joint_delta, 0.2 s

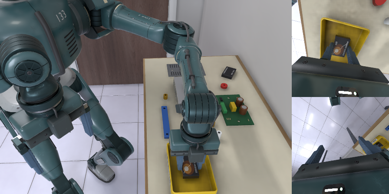R joints 108 42 -90 113 -73 96 -108, 391 -144 946, 0 0 -100, 0 100 0, 110. L joints 82 17 -84 66 82 -89 3, 561 83 787, 0 -1 -100, 72 69 0, 41. Torso joints 266. Base. Camera 710 -232 1325, -52 54 -66, 74 67 -3

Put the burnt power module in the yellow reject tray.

L494499498499495506500491
